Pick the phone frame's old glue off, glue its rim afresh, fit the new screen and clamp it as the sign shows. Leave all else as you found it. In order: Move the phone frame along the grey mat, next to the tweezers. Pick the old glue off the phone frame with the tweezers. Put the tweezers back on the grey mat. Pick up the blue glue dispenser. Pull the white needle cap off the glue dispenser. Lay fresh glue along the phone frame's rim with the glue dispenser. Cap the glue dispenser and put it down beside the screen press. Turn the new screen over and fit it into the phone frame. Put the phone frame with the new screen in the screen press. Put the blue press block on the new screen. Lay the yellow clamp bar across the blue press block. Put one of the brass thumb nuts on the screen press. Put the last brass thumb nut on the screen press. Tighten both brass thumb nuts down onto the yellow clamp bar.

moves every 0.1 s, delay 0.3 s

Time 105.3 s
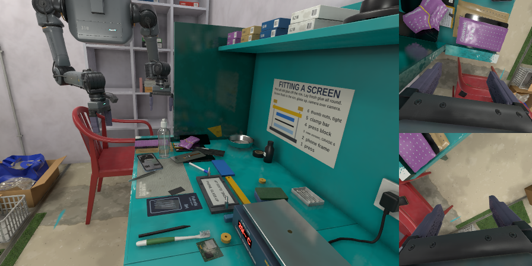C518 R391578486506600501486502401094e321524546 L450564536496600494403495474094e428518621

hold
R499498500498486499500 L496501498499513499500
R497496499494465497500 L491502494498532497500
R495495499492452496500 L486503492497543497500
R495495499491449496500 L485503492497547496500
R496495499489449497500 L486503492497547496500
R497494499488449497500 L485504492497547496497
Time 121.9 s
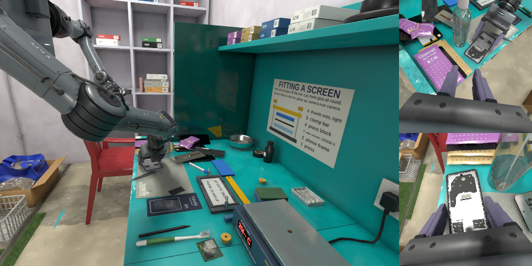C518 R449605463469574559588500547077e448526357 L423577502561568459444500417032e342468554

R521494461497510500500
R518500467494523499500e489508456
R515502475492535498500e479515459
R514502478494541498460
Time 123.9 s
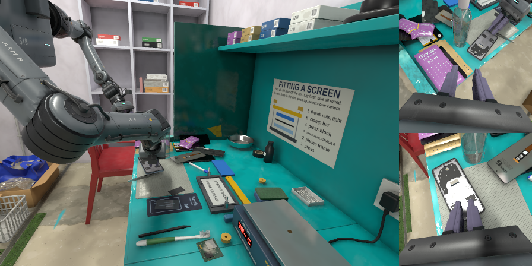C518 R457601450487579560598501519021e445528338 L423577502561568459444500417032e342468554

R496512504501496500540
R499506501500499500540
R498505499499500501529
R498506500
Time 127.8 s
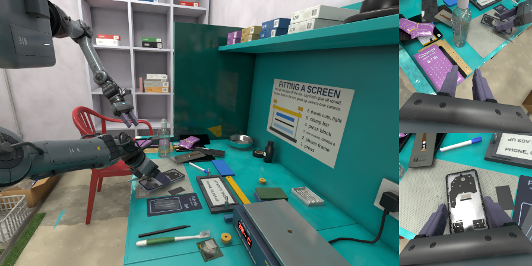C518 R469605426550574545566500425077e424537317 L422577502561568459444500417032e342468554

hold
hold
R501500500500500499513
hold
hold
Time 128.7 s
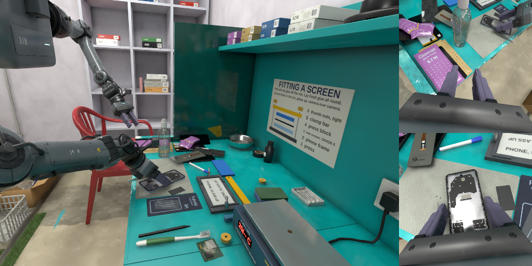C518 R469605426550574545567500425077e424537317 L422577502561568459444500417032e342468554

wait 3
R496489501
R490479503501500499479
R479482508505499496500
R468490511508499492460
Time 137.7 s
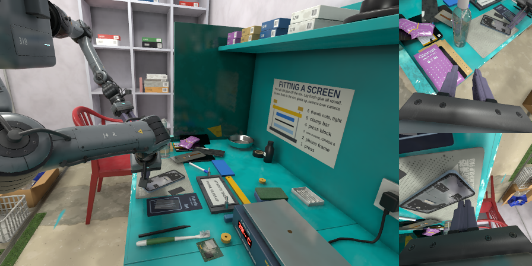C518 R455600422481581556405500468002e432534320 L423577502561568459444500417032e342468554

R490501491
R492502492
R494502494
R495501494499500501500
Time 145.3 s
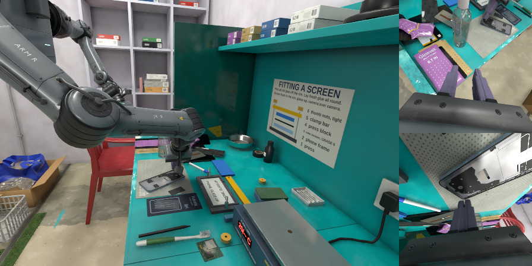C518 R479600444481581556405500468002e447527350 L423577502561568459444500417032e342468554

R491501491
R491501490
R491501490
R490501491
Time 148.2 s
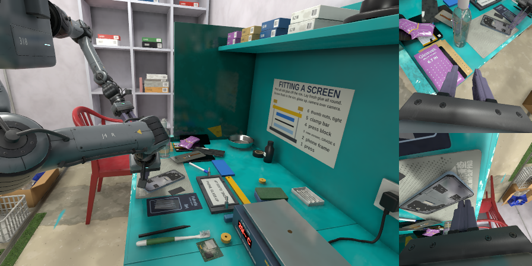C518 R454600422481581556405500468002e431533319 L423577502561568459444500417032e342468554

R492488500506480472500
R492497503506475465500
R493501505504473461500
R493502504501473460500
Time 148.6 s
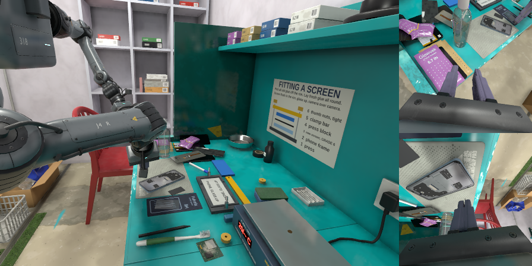C518 R454591420488582557410515459002e432530314 L423577502561568459444500417032e342468554

R493503504498475461500
R493503504497477462500e491497489
R493502503494478464500e494498492
R493502503492479465500e493503498
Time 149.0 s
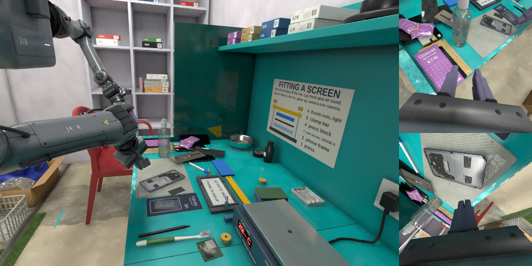C518 R451591422511580559454557432002e425530306 L423577502561568459444500417032e342468554

R493502504491480466500
R493502503489482467500
R494502503487483467500
R493501504485483466500e510510525
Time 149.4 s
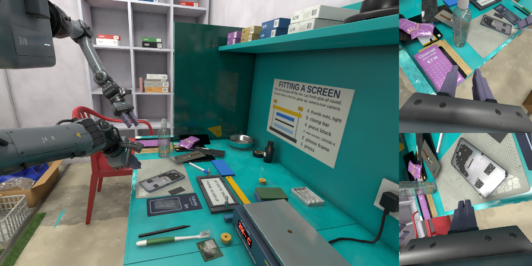C518 R448592424533574559514558420002e422530304 L423577502561568459444500417032e342468554

R493501504483483465500e525507537
R497500502487489474500e521505532
R500500500494496489500
hold
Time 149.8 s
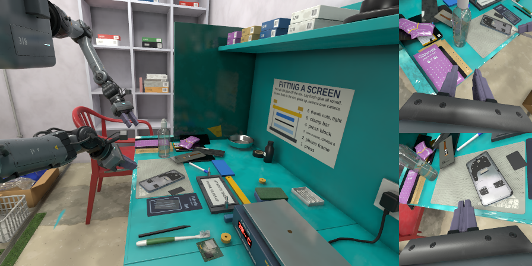C518 R444592425551565556557524421002e422534310 L422577501561568459444500417032e342468554

R501500500
hold
hold
hold
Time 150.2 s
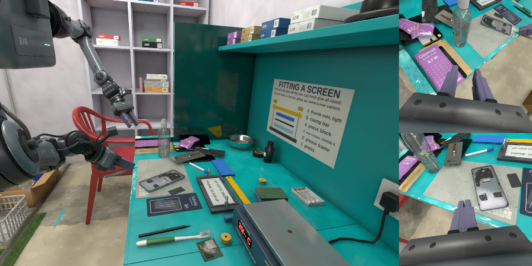C518 R443593425560559554567500426002e428535318 L422577502561568459444500417032e342468554

R501500501
hold
hold
hold
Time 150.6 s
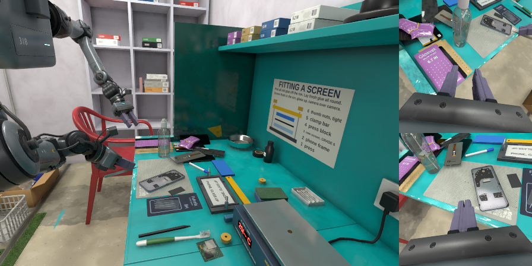C518 R443593426560559554567500426002e428535318 L423577502561568459444500417032e342468554

R495499502510500512500
R491498504520500526500
R490497501522500533500
R489497501521500536500e513470474
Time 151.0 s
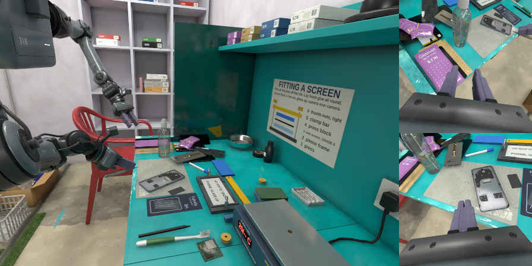C518 R443593426560559554567500426002e428535318 L423577502561568459444500417032e342468554

R490497503518500539500
R496496502514502543500
R501496498508508546500
R506498495499516547500
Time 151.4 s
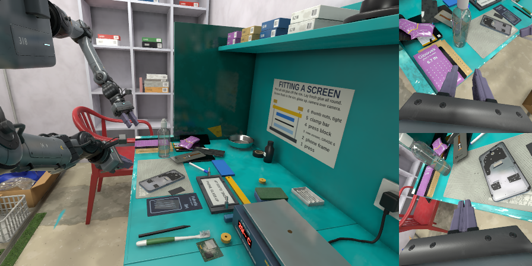C518 R439591427534559573555550434002e432524306 L423577501561568459444500417032e342468554

R510499495492522546500
R514499495488526544500e516491509
R517499494485528543500e518491512
R519498493483530541500e517493515
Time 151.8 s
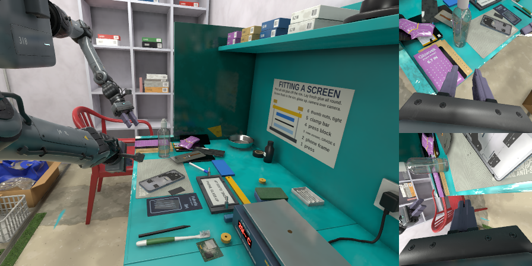C518 R439590427505561579501579439002e437517302 L423577501561568459444500417032e342468554

R518499493482531539500e516495518
R517501494481532537500e516497521
R516509496483526529500
R516523500491513515500
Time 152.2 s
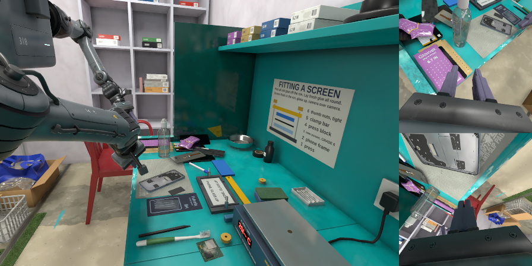C518 R446590424491574567432545442002e443513307 L423577502561568459444500417032e342468554

R512527503
R505516501
hold
hold
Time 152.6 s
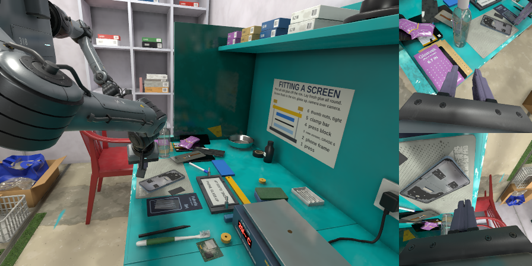C518 R454594422481581556406500467002e448514315 L423577502561568459444500417032e342468554

hold
hold
hold
R499500500
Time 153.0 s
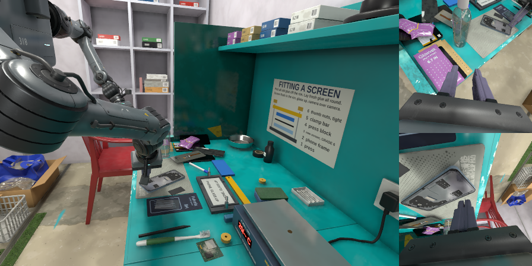C518 R455598423481581556406500467002e448515317 L423577502561568459444500417032e342468554

R499500500500501500500
hold
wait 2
R500502500
R501505499
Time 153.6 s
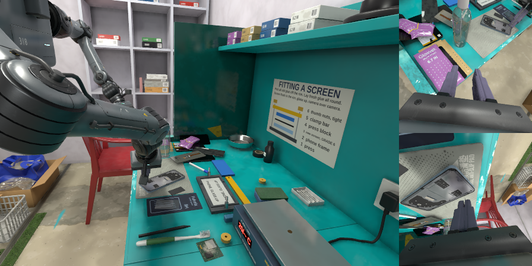C518 R455598423481581556405500468002e448516317 L422577502561568459444500417032e342468554

R501506499
R500505500
R498503499
R496501497
R495501496
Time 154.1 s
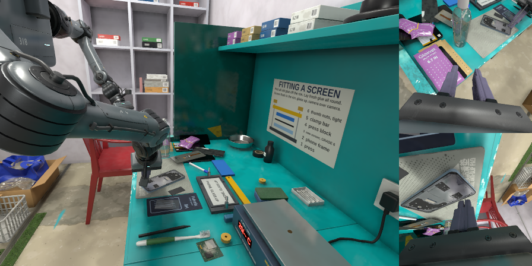C518 R455600422481581556405500468002e448516317 L423577502561568459444500417032e342468554

R495501496
R495501496
R495501496
R495501496
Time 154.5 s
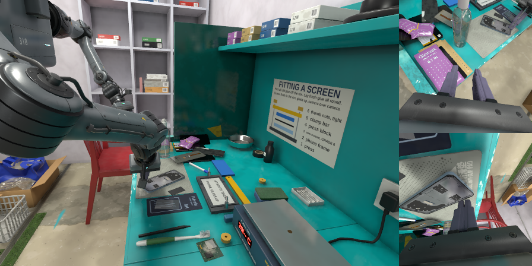C518 R454600421481581556405500468002e447516316 L423577502561568459444500417032e342468554

R496500496
R497498497
R500495497
R509495488
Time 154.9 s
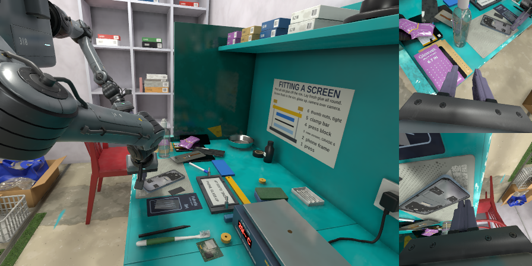C518 R452600420481581556405500468002e446516314 L423577502561568459444500417032e342468554

R518498477
R520500473
R518501476
R511503487
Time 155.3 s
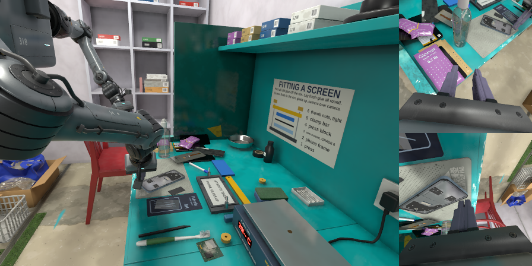C518 R453599417481581556405500468002e446515312 L422577502561568459444500417032e342468554

R505505497
R502504498
R502502496
R503501494499500500500
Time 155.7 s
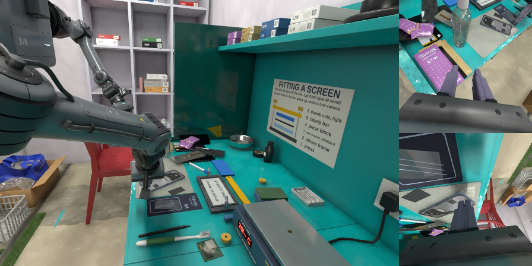C518 R460600407481581556405500468002e445512307 L423577501561568459444500417032e342468554

R504501495
R505501497
R506501499
R506501501
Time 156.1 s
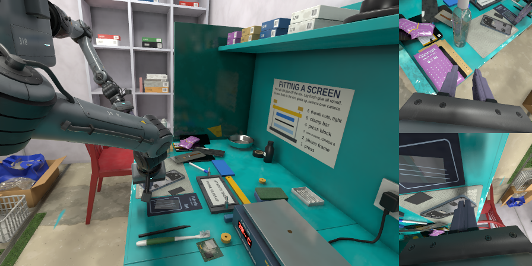C518 R461600406481581556405500468002e445512307 L423577502561568459444500417032e342468554

R505501503
R504501504
R504500504
R503497504
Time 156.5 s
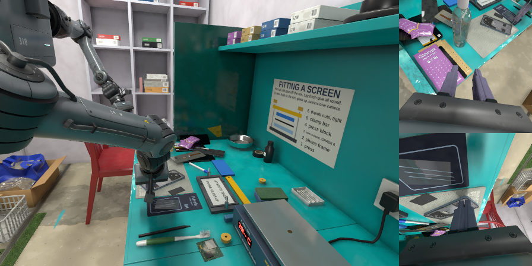C518 R463600405481581556405500468002e445511307 L423577502561568459444500417032e342468554

R504495505e505496504
R515496516e511498517
R527499526e515501530
R522502524
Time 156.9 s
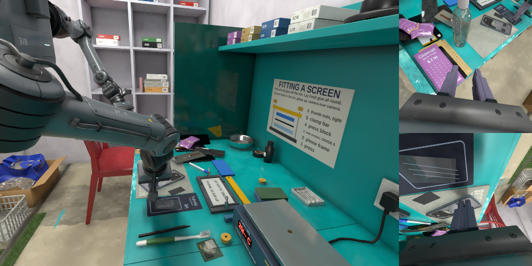C518 R465600407481581555405500468002e446511309 L423577502561568459444500417032e342468554

R510505512
R502505502
hold
hold
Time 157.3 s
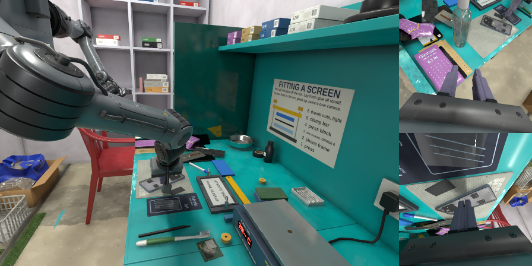C518 R473599415481581555405500468002e452511318 L423576502561568459444500417032e342468554

R500501500
R500501500
R502501501
R504501502
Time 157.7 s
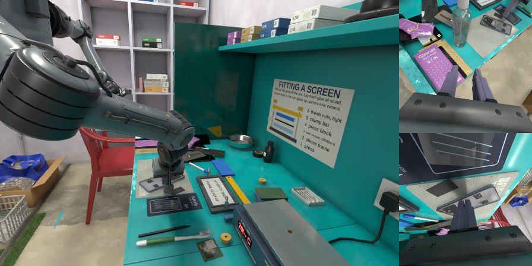C518 R474600416481581555405500468002e452512320 L423577502561568459444500417032e342468554

R505501504
R504501504
R504501504
R504501504
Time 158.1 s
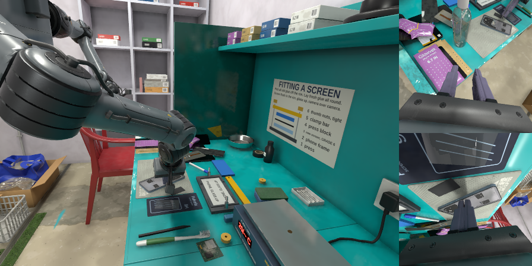C518 R475600416481581555405500468002e452512320 L423577502561568459444500417032e342468554

R504501505
R503500504
R502498503
R503495504
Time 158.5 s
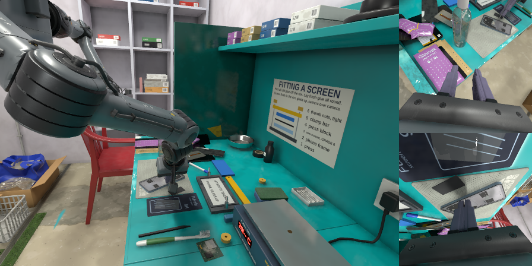C518 R477600418481581555405500468002e453512323 L423577502561568459444500417032e342468554

R512495515
R522498527
R527499535
R525501532
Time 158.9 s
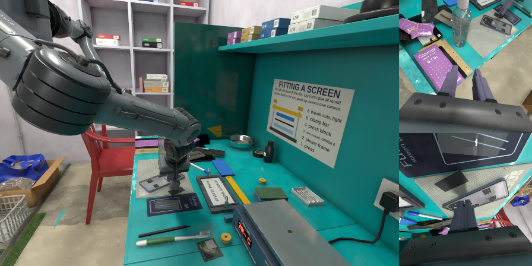C518 R479599420481581555405500468002e454512324 L422577501561568459444500417032e342468554

R515503517
R504506504
R499505500
R497502504
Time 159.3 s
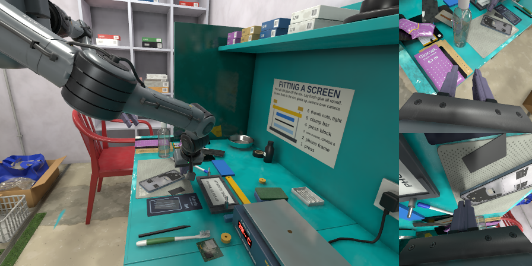C518 R490599433481581555405500468002e459511342 L423577502561568459444500417032e342468554

R496501505
R495501505
R495501504
R495501504
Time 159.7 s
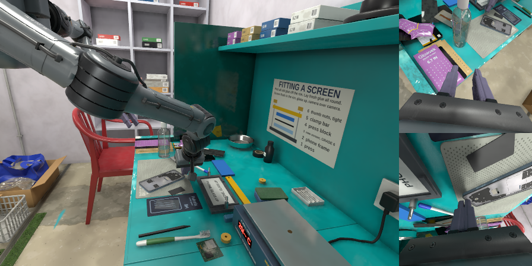C518 R490600434481581555405500468002e459511345 L423577501561568459444500417032e342468554

R495501504
R495500504
R496498503
R495495504
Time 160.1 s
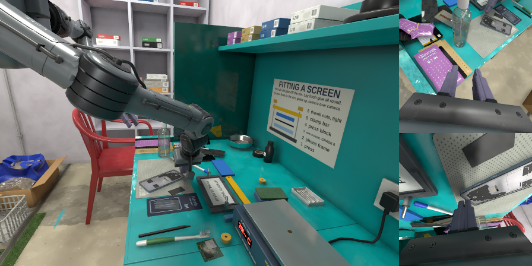C518 R488600436481581555405500468002e459512345 L423577502561568459444500417032e342468554

R483495511
R470498517
R474504513
R488506505
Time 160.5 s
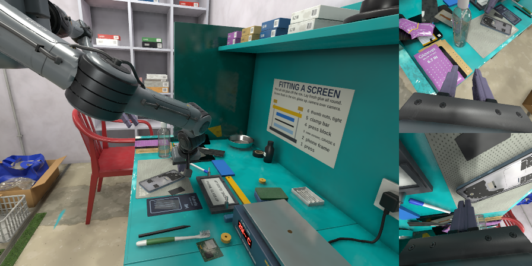C518 R486599438481581555405500468002e458512345 L423577502561568459444500417032e342468554

R497504499
R498501498
R496501497
R495501496
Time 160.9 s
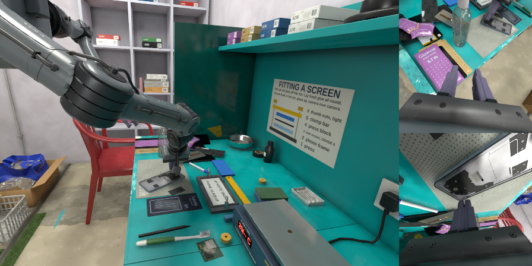C518 R477600443481581555405500468002e456515344 L422577502561568459444500417032e342468554

R495501495
R495501495
R495501495
R496501496
